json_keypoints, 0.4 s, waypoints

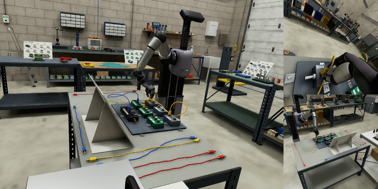R 276 -328 82, -12 14 -98, 61 79 4, 11, tips 14 22 104, 13 55 106, 6 37 54, -9 36 48. Base. Camera 1590 -775 503, -92 27 -29, 25 96 8
{"arm": {"points": [289.4, -344.6, 200.2, 266.0, -340.6, 81.5, 285.1, -315.8, 82.8], "thumb": [13.6, 22.4, 104.3], "index": [12.5, 55.2, 105.5], "middle": [5.8, 37.5, 53.6], "ring": [-9.0, 35.6, 47.6]}, "base": [0.0, 0.0, 0.000]}

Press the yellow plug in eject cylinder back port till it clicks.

{"arm": {"points": [291.0, -341.4, 210.5, 264.2, -342.0, 92.3, 284.6, -315.4, 92.3], "thumb": [13.5, 21.1, 104.3], "index": [12.1, 56.8, 105.5], "middle": [5.8, 36.5, 59.6], "ring": [-8.0, 34.0, 54.4]}, "base": [-0.2, 0.1, 0.000]}
